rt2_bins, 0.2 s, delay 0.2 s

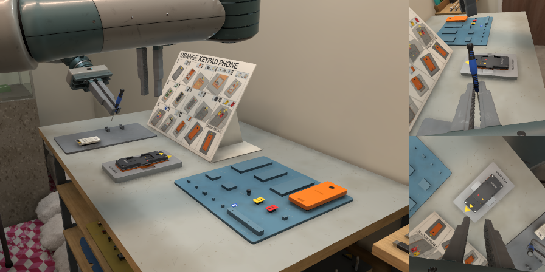R 547 -235 206, 1 0 -100, -18 98 0, 27. L 584 -62 126, -15 -80 -58, -98 19 0, 9. Base. Camera -183 -810 402, 82 47 -33, 50 -87 0

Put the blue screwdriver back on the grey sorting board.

0 123 93 116 128 127 153 209 132 136 126 168 118 119 255 128 128 128
